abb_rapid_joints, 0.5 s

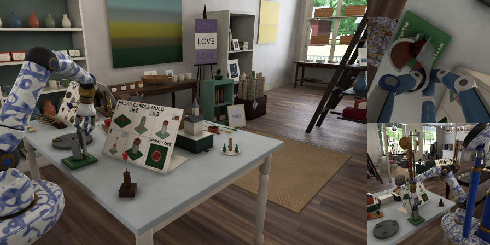R joints -12 29 24 91 -3 65 36, 457 265 147, -13 11 -99, 99 -2 -13, 0, tips 0 -9 147, 6 4 146, -7 3 146. Torso joints 495. Base. Camera -66 -933 586, 67 67 -31, 70 -71 -1
MoveAbsJ [-11.5,29.4,24.1,90.8,-2.7,64.8,35.7], vmax, fine, tool0;
g_MoveTo 0.0;
Set_thumb [0.0,-9.4,147.2];
Set_index [5.7,3.7,146.3];
Set_middle [-7.1,3.3,145.8];
Set_torso [495.0];
Set_base [0.0,0.0,0.0];

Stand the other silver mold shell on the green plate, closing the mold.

MoveAbsJ [-10.7,28.2,24.6,95.4,-1.8,61.2,34.7], vmax, fine, tool0;
Set_thumb [-1.0,2.6,140.2];
Set_index [-3.6,-6.2,138.7];
Set_middle [0.4,-4.7,140.3];
Set_base [0.0,0.1,0.0];
